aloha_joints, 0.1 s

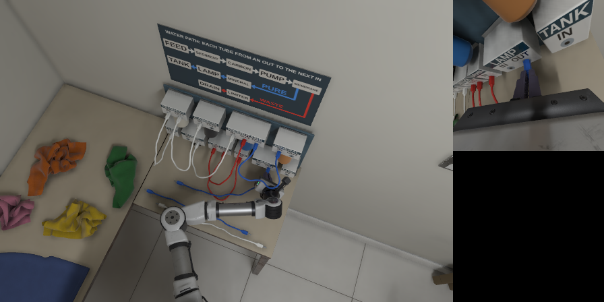R joints -35 86 91 110 146 89 -57, 853 -114 83, 76 20 -62, -10 -91 -41, 4. Torso joints 546. Base. Camera 302 -85 1535, 39 10 -91, 24 -97 -1
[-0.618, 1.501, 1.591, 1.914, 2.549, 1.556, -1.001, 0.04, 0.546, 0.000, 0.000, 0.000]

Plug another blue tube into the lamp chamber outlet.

[-0.620, 1.497, 1.597, 1.906, 2.569, 1.536, -1.001, 0.00, 0.546, 0.000, 0.000, 0.000]
